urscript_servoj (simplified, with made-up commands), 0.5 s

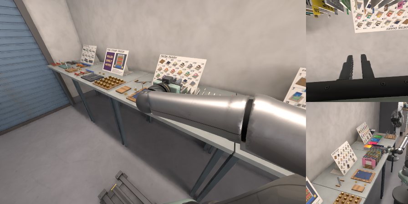R joints -60 -19 -29 125 78 -82 -72, 456 -45 249, 71 -71 0, 71 71 -1, 16. Torso joints 255. Base. Head -9 34. Camera 20 137 436, 82 -12 -56, -15 -99 0
servoj([-1.0523, -0.3389, -0.4975, 2.1897, 1.3567, -1.4240, -1.2589])
rq_move(217)
set_torso([0.255])
set_base([0.000, 0.000, 0.0000])
set_head([-0.1508, 0.5942])

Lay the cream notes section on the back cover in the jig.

servoj([-1.0510, -0.3393, -0.4955, 2.1869, 1.3577, -1.4237, -1.2625])
set_torso([0.204])
set_base([0.000, 0.000, -0.0001])
